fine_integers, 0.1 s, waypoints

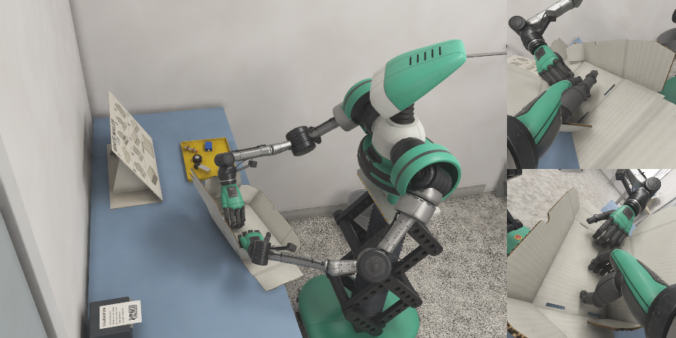R 530 -94 867, 1 1 -100, -11 99 0, 48, tips 16 16 124, 22 79 125, 4 79 125, -13 81 121, -27 83 109. L 494 65 845, -2 -22 -97, 4 97 -22, 0, tips 64 -96 79, 23 -80 105, 5 -83 111, -14 -78 106, -31 -69 91. Base. Camera 815 1211 2150, -20 -76 -62, -97 23 3
52956,-9440,86725,-1693,31266,83,4844,1590,1553,12402,2153,7866,12525,418,7930,12519,-1265,8103,12135,-2713,8313,10944,49400,6473,84475,-709,-31013,3476,0,6446,-9577,7947,2290,-8041,10486,486,-8325,11059,-1352,-7814,10553,-3146,-6888,9135,0,0,0

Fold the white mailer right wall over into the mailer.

52959,-9502,85756,-1631,31272,12,5269,1544,1374,12415,2135,8051,12546,405,8013,12544,-1268,8085,12133,-2718,8317,10942,49511,6167,86469,-590,-30836,3468,0,6394,-9540,7927,2293,-7992,10479,499,-8040,11263,-1354,-7801,10548,-3141,-6878,9131,-12,-1,-5
